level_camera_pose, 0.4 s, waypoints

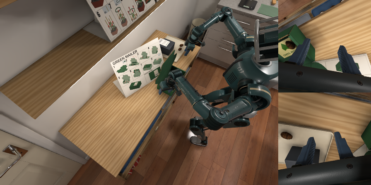R 386 892 959, -13 99 8, -17 5 -98, 41. L 170 870 554, -15 98 11, -95 -11 -28, 60. Base. Camera 1863, 0 85 53, 100 0 0
R596723490487599508483505402041 L542718389485598511405489472060 B500500500

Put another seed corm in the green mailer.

R596726522487599509553514416041 L542718389485598511405489471060 B500500499
